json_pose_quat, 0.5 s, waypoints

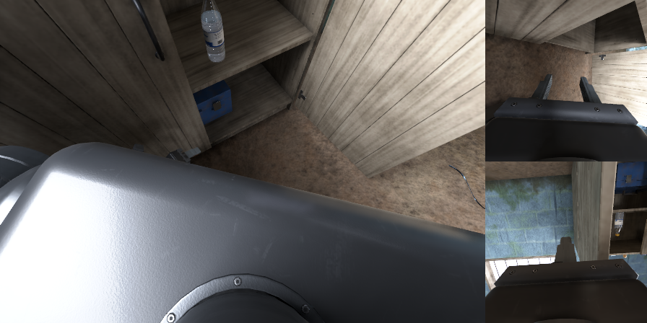R 578 -547 552, 68 70 -23, -72 70 -2, 0. L 306 243 394, 69 -22 -69, 47 -58 66, 55. Camera 106 12 993, 35 9 -93, 24 -97 0
{"right": {"position": [0.578, -0.547, 0.552], "rotation": [0.575, -0.312, 0.719, 0.235], "gripper": 0.000}, "left": {"position": [0.306, 0.243, 0.394], "rotation": [0.261, 0.839, 0.374, 0.297], "gripper": 0.055}}

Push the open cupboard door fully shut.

{"right": {"position": [0.559, -0.527, 0.548], "rotation": [0.570, -0.324, 0.712, 0.250]}, "left": {"rotation": [0.262, 0.839, 0.374, 0.296]}}
